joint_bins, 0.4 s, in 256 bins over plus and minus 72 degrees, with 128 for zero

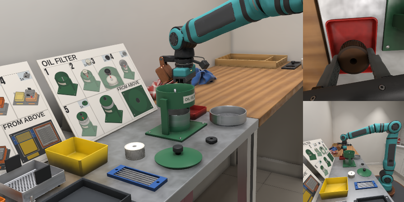R joints 21 -1 109 0 72 -30, 595 -200 63, 0 0 -100, -17 99 0, 51. Camera -23 837 401, 58 -77 -27, -81 -58 -6

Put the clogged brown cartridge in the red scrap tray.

128 129 129 128 126 128 95
